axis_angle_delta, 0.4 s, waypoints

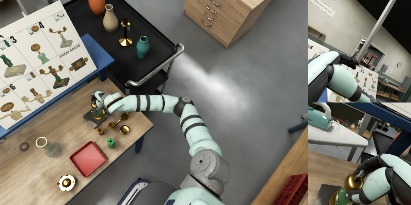R 573 -238 1010, 18 31 -93, 86 -51 0, 32, tips 13 16 104, 20 60 106, 6 60 105. L 432 228 1434, -3 -100 -6, -96 4 -27, 81, tips 13 10 103, 18 -89 104, 3 -89 105. Base. Camera 188 -22 1952, 17 -39 -91, -80 -59 11

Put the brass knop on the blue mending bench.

right position: 0.0 0.0 3.3; gripper: 1.7; thumb: 0.1 0.7 -0.1; index: -0.1 -0.4 0.0; middle: 0.0 -0.5 -0.1
left position: 0.0 0.0 0.0
base: 0.0 0.0 0.0
